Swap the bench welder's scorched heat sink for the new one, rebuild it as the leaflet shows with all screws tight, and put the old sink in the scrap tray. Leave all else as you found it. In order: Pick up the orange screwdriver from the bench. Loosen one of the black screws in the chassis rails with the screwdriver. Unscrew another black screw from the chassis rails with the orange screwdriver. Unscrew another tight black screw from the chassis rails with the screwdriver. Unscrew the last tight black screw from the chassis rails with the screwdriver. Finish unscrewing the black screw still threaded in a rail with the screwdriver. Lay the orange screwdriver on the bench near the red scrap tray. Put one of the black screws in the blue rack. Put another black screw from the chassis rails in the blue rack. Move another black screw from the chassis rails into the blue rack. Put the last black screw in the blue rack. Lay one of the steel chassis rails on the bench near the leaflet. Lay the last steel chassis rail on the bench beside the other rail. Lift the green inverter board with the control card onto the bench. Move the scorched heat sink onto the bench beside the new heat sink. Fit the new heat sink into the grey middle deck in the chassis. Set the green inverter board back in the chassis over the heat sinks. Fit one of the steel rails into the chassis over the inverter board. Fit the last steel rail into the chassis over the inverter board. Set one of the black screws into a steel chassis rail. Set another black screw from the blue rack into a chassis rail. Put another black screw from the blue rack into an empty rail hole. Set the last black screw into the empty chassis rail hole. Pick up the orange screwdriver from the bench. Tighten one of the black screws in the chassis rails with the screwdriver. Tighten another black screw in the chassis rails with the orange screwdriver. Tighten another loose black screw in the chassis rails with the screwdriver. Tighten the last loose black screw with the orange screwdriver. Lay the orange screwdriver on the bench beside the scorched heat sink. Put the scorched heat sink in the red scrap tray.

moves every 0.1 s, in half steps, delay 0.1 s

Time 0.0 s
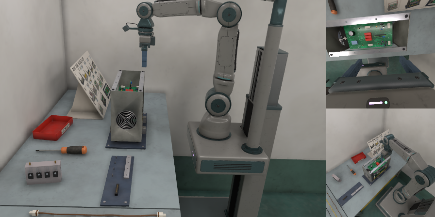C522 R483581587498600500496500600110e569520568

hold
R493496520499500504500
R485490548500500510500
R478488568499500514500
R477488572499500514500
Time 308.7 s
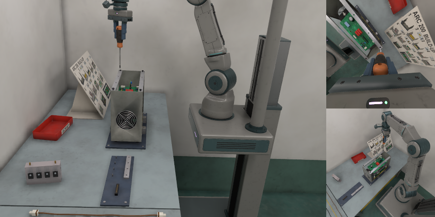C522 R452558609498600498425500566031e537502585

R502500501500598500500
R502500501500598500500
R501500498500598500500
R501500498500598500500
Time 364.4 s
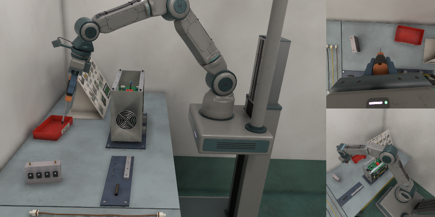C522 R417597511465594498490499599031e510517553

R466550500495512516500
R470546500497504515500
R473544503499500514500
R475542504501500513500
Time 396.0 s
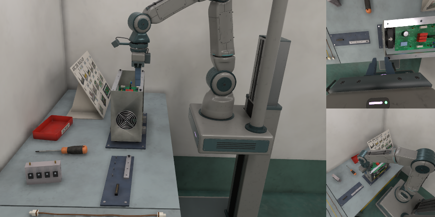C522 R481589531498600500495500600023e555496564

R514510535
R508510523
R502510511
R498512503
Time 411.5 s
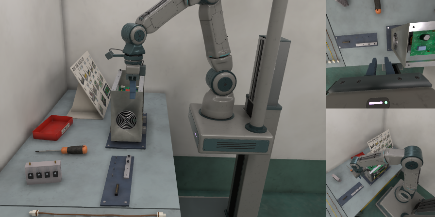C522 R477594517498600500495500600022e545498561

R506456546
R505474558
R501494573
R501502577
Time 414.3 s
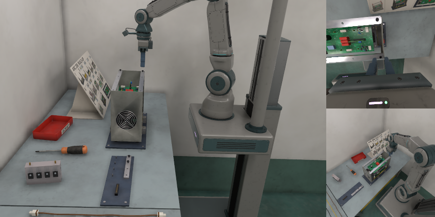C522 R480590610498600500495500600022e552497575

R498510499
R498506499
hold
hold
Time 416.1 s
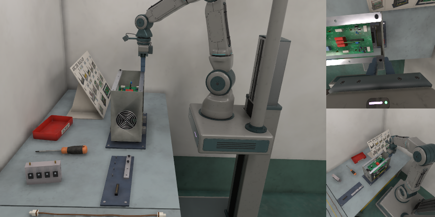C522 R480596610498600500495500600022e550497576

hold
R500500500500500500497
hold
R500500500500500500497
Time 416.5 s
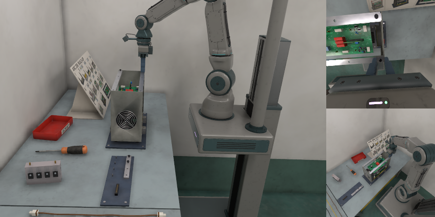C522 R480596610498600500495500600019e550497576

hold
R500500500500500500497
hold
R500500500500500500497
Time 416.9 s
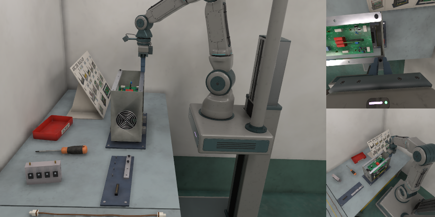C522 R480596610498600500495500600013e550497576

hold
R500500500500500500497
hold
hold
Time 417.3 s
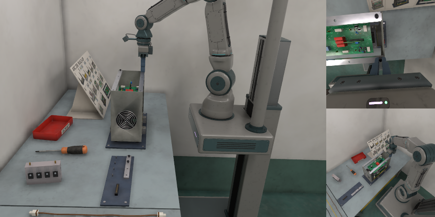C522 R480596610498600500495500600008e550497576

hold
R500496500
R501494498
R503494500
R502494501
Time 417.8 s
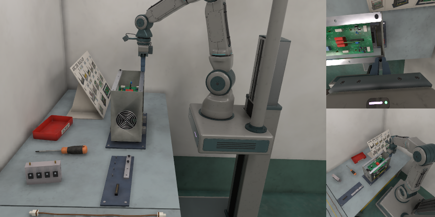C522 R481595610498600500495500600008e551497576

R499488502
R499482502
R500482500
R500484500
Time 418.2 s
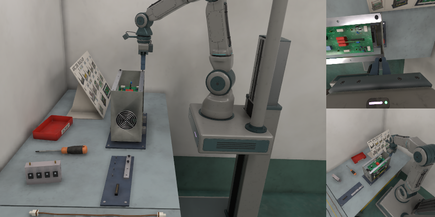C522 R480592610498600500495500600008e552497575

hold
hold
R498500499
hold
R500498497
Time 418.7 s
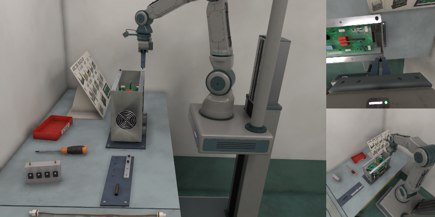C522 R480591610498600500495500600008e552497575

R499494487
R497490473
R498488466
R500490463
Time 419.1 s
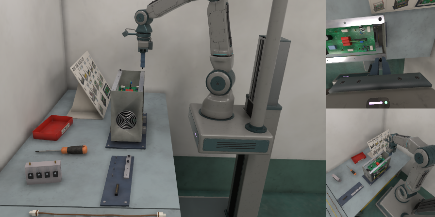C522 R480589605498600500495500600008e554496574

R499494447
R498496432
R500498426
R501500424
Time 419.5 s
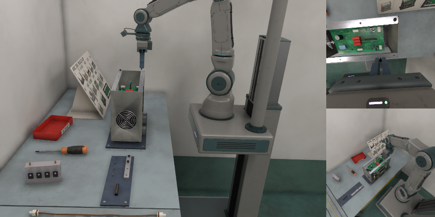C522 R480588594498600500495500600008e558496571

R502500427
R499498427
R497498426
R497498426
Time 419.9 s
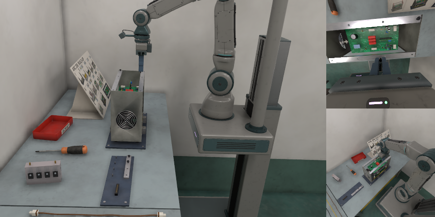C522 R480588578498600500495499600008e560495568

R500496426
R500496426
R500500426
R499502427
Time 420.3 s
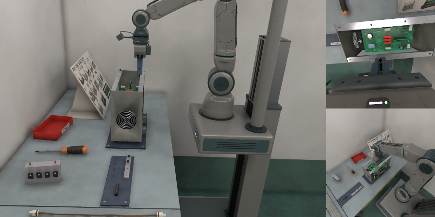C522 R480587561498600501495499600008e560495567

R497500426
R498500424
R497500426
R498502429
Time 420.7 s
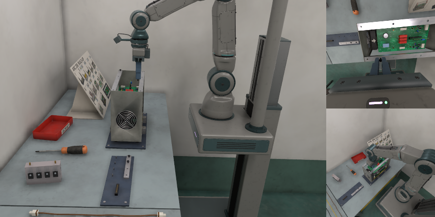C522 R479588545498600500495499600008e557496565

R499504430
R503506428
R502506427
R499506427
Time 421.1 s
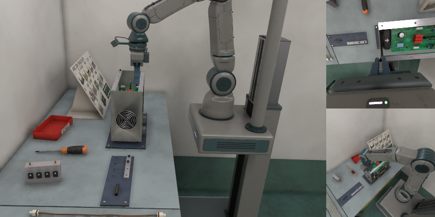C522 R479588529498600501495499600008e552497563

R496514428
R493524428e454512489
R495530429
R494528434
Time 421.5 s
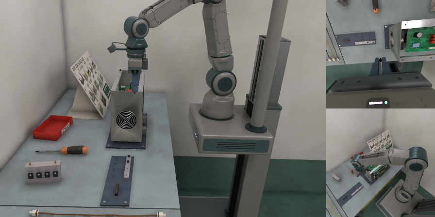C522 R478592513498600500495499600008e542499560

R492528432
R490528433
R488530435
R492532440
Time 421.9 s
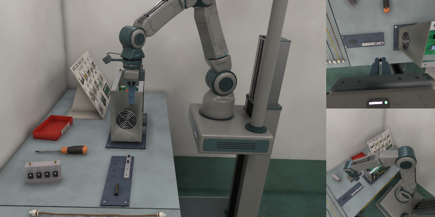C522 R476599499498600500495499600008e532504553

R496548458
R499564477
R499570487
R498570489
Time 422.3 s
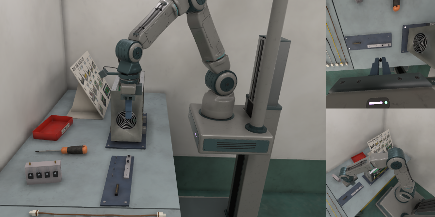C522 R476612490498600500495499600008e524509548

R498572489
R499574487
R501572486
R501572486
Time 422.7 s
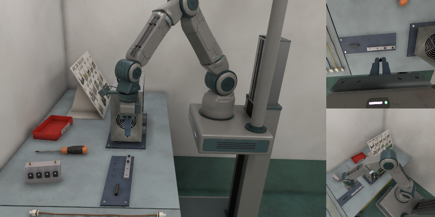C522 R475626488498600500495500600008e517515542

R502574487
R503574490e467536474
R503560492
R501544498
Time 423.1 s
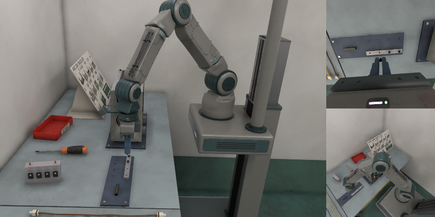C522 R476644485498600500495500600008e510522536

R500534500
R498532499
R500522500
R499510502
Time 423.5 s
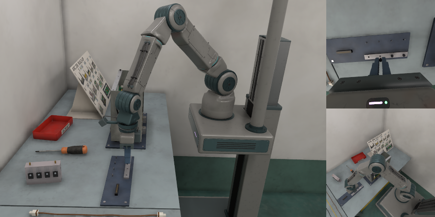C522 R476650485498600500495500600008e507526533

R499506502
R499506502
R500504500
hold
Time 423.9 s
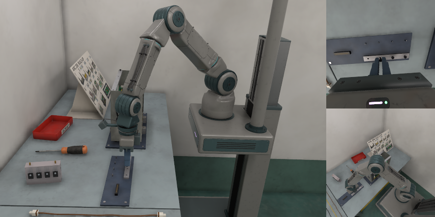C522 R476651485498600500495500600008e507527533

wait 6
R500502500
R498502499
R498502499
R501502498
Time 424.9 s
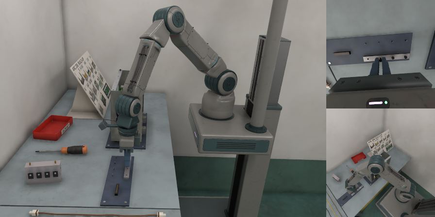C522 R475652485498600500495500600008e507527533

R503504500
R502504501
R500502500
hold
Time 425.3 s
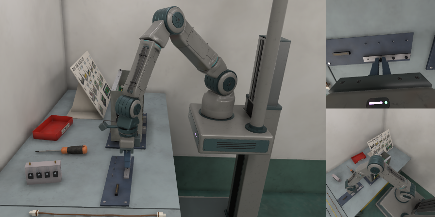C522 R476653485498600500495500600008e507527532

hold
hold
hold
hold
hold
hold
hold
R502500501
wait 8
R501502498
hold
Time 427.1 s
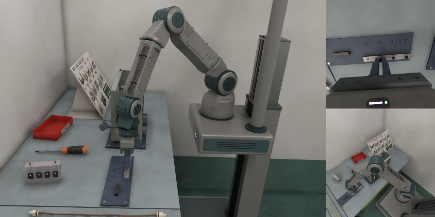C522 R476653485498600500495500600008e507527532

hold
hold
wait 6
R500502500
R500504500
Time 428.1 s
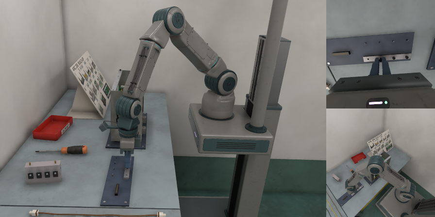C522 R476653484498600500495500600008e507527532

R500504500
R500504500
hold
R500504500
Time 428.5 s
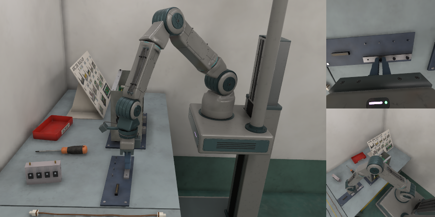C522 R476654484498600500495500600008e506528532

R500504500
R500504500
hold
R500502500
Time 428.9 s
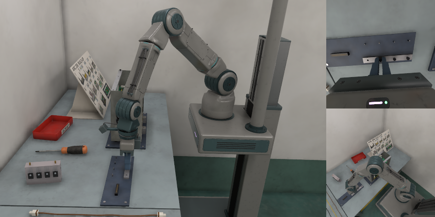C522 R476655484498600500495500600008e506528531

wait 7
R500500500500500500514
hold
hold
hold
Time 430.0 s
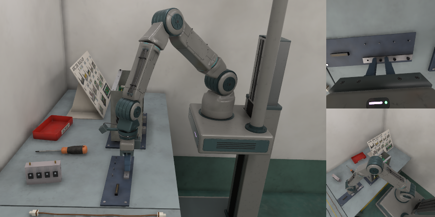C522 R476655484498600500495500600022e506529531

R500496500
R501490498
R501484498
R500482500
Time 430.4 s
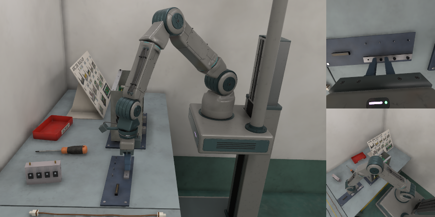C522 R476653484498600500495500600022e507527532

R499484502
hold
hold
hold
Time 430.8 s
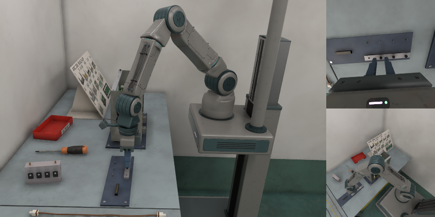C522 R476651484498600500495500600022e507526533

R501484506
R501466508
R501460508
R501462508
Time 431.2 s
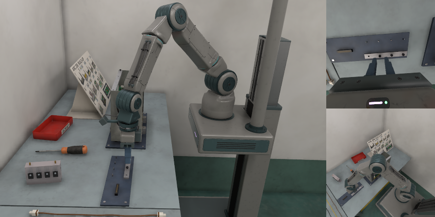C522 R476645485498600500495500600022e510523535

R499464509
R497462510
R495452521
R495442531
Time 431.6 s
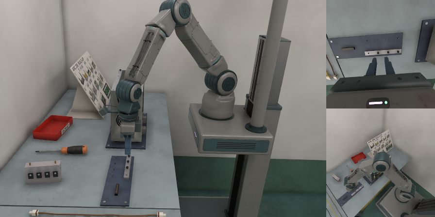C522 R475635489498600500495500600022e514518540

R496434539
R495432541e530466547
R492430541
R490430540
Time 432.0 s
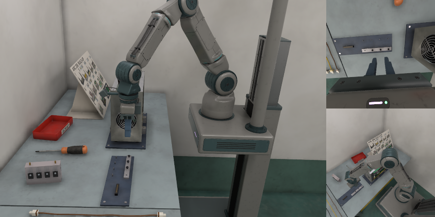C522 R474621497498600500495500600022e521510550

R493432540
R494434542
R494434542
R494434542
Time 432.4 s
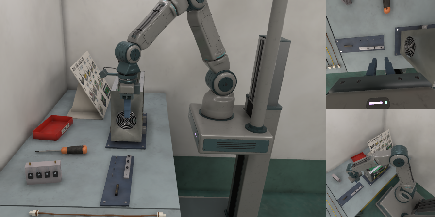C522 R473607506498600500495500600022e530504556

R488442543
R484448543
R483450544
R484452545
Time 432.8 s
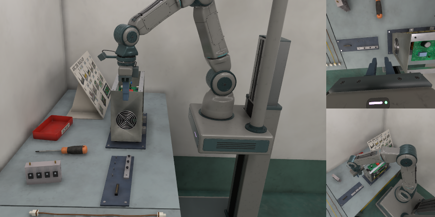C522 R470594515498600500495500600022e536501561

R484454545
R483458544
R484476555
R486494569
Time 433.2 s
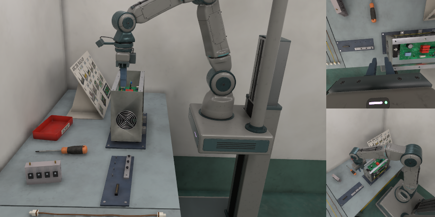C522 R466586526498600500495500600022e540500564

R487502579
R484502583
R487502582
R489500579
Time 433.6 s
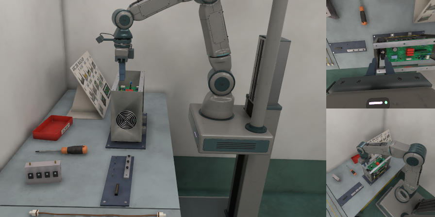C522 R463587543498600500495500600022e542499567

R493496574
R491496573
R490498575
R488502578
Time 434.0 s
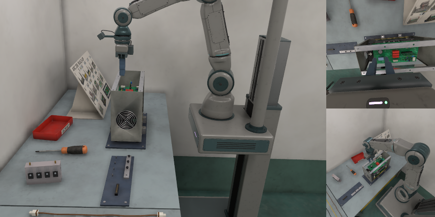C522 R461586560498600500495500600022e543499570

R486502577
R484502575
R486500577
R488500578
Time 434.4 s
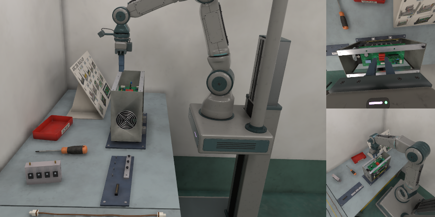C522 R458586576498600500495500600022e541499574

R488498578
R489498576
R489498576
R490500575
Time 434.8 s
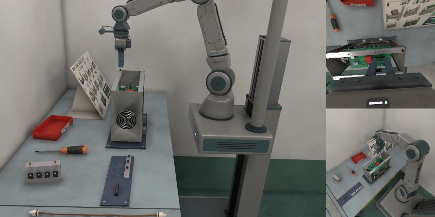C522 R456586593498600500495500600022e538501579

R492504559
R492508539
R492510529
R493512527e490508520
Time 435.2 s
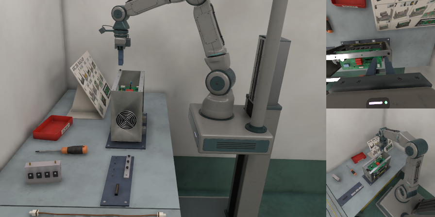C522 R454587603498600500495500600022e535503582

R493512530
R493510530
R497512518
R498512506
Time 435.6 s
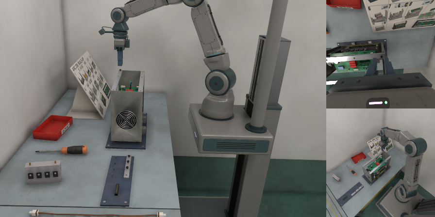C522 R453590609498600500495500600022e532504586

R500512500
R498510499
R500506500
hold
